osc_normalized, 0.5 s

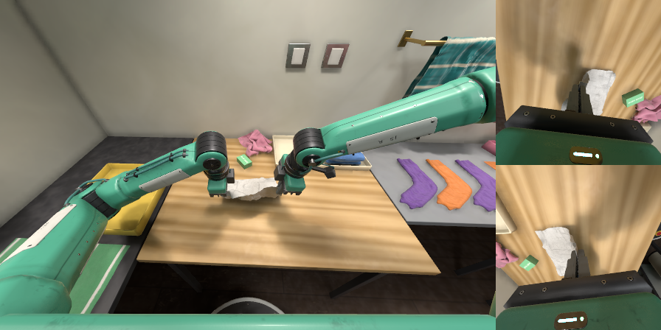R 482 -107 897, 17 18 -97, -98 -2 -18, 2. L 483 82 886, 18 -1 -98, 98 3 18, 2. Base. Head 0 43. Camera 139 -2 1334, 73 0 -69, 0 -100 0

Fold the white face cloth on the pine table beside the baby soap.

[-0.103, -0.008, -0.101, 0.005, 0.016, -0.010, 1.00, -0.103, 0.004, -0.112, -0.002, 0.015, 0.001, 0.96, 0.000, 0.000, 0.000, 0.000, 0.000]
